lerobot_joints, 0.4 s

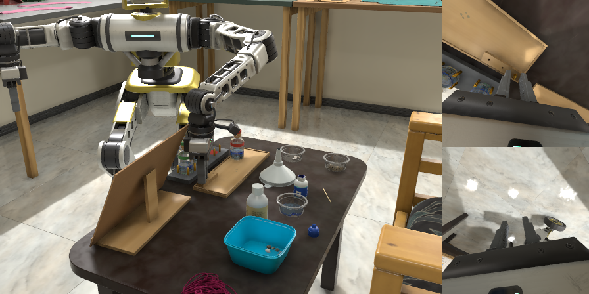R joints 76 77 -65 118 -88 101 -79, 361 -339 173, 0 -1 -100, -86 -51 0, 30. L joints 91 36 -111 75 96 -71 -56, 530 234 36, 0 0 -100, 100 -6 0, 19. Torso joints 32. Base. Camera 1608 360 586, -92 -7 -39, -7 100 -1
{"right_j1.pos": 75.5, "right_j2.pos": 76.9, "right_j3.pos": -64.6, "right_j4.pos": 118.5, "right_j5.pos": -87.9, "right_j6.pos": 101.5, "right_j7.pos": -79.4, "right_grip.pos": 28, "left_j1.pos": 91.4, "left_j2.pos": 36.5, "left_j3.pos": -110.6, "left_j4.pos": 75.1, "left_j5.pos": 96.3, "left_j6.pos": -71.2, "left_j7.pos": -55.8, "left_grip.pos": 18, "t1.pos": 32.2, "forward.pos": 0.0, "left.pos": 0.0, "turn_left.pos": 0.0}

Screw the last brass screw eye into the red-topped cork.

{"right_j1.pos": 75.5, "right_j2.pos": 76.9, "right_j3.pos": -64.6, "right_j4.pos": 118.5, "right_j5.pos": -87.9, "right_j6.pos": 101.5, "right_j7.pos": -79.4, "right_grip.pos": 28, "left_j1.pos": 91.4, "left_j2.pos": 36.5, "left_j3.pos": -110.6, "left_j4.pos": 75.1, "left_j5.pos": 96.3, "left_j6.pos": -71.2, "left_j7.pos": -55.8, "left_grip.pos": 0, "t1.pos": 32.2, "forward.pos": 0.1, "left.pos": 0.0, "turn_left.pos": 0.0}
